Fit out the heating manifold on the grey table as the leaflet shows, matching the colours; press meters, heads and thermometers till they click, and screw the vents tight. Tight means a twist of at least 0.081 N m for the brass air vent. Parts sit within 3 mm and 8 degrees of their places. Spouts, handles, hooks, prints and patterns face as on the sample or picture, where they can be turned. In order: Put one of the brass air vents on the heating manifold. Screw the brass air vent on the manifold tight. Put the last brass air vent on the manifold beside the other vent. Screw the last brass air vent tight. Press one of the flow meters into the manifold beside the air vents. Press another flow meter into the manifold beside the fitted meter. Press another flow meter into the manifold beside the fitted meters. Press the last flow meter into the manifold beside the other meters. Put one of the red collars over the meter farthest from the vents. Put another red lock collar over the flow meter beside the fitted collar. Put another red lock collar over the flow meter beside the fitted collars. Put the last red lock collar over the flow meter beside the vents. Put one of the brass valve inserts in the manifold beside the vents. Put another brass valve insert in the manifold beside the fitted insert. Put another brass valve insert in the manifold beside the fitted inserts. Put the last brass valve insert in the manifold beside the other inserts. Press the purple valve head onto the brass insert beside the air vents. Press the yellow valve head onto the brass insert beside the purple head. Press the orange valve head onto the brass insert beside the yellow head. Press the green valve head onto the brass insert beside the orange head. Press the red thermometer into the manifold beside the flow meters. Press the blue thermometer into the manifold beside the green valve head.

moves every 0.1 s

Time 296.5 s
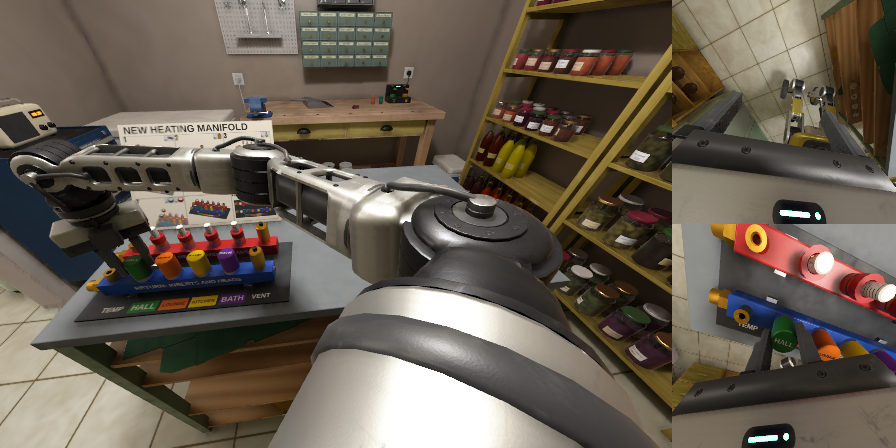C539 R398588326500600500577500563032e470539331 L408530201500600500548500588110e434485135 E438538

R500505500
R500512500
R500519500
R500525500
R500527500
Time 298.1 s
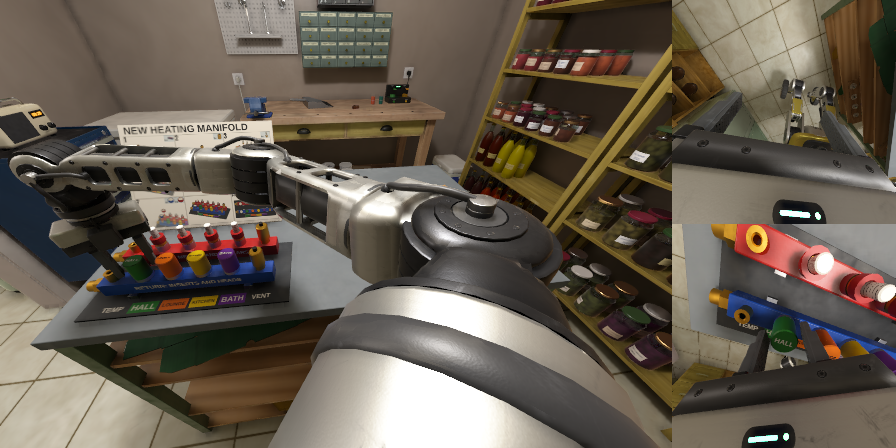C539 R398588326500600500577500563044e470539331 L408530202500600500548500588110e434485135 E438538

hold
hold
R500500500
R500493500
R500484500
R503473501
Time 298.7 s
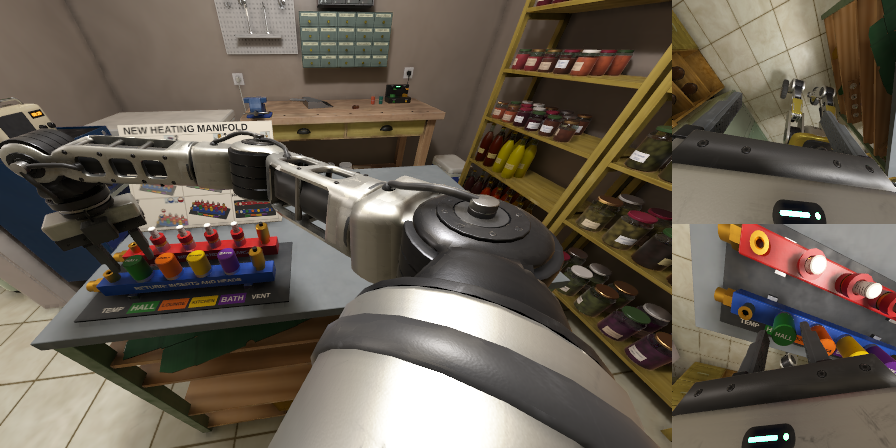C539 R398585326500600500577500563044e470537331 L408530202500600500548500588110e434485135 E438538

R507467502500499500507
R520473506501497500500
R533485511501496501500
R543496514501495501500
R548502515501494501500
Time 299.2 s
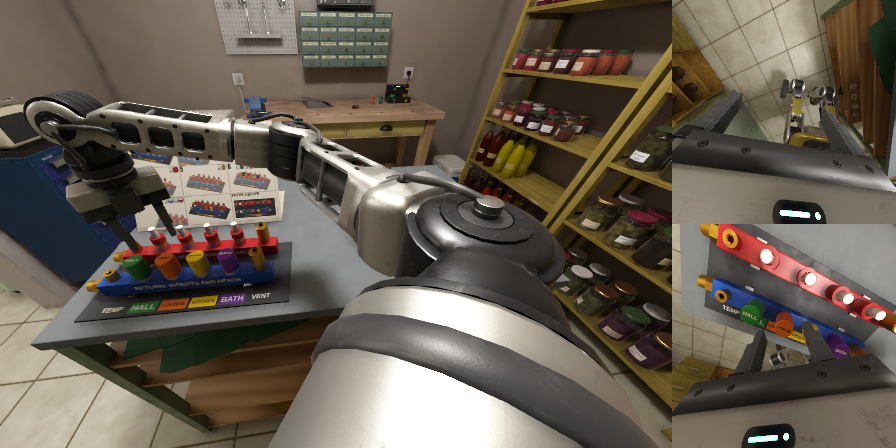C539 R411574330498600502574500568051e482534340 L408530201500600500548500588110e434485135 E438538

R550505516501494501500
R551505516501494501500
R552506516501494501500
R551506516501494501500
R551506517501493501500
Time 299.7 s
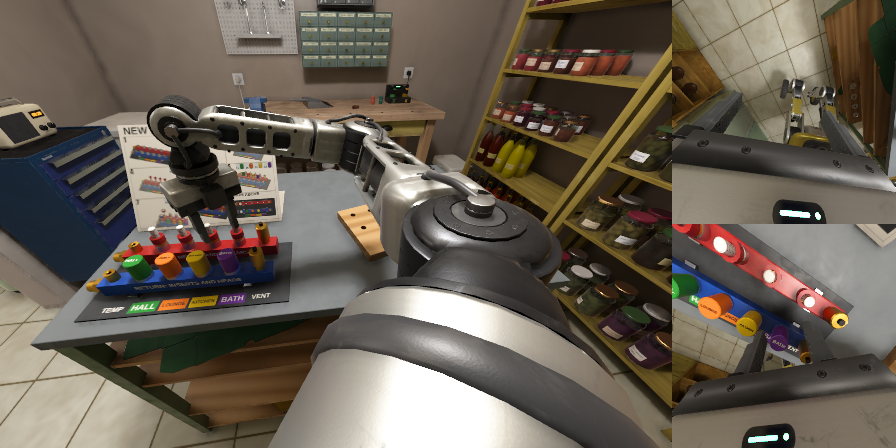C539 R442576340495600504564500576051e511536351 L408530201500600500548500588110e434485135 E438538

R551505517501493501500
R551505516501494502500
R551505516501494502500
R551505516501494501500
R551505516501494501500
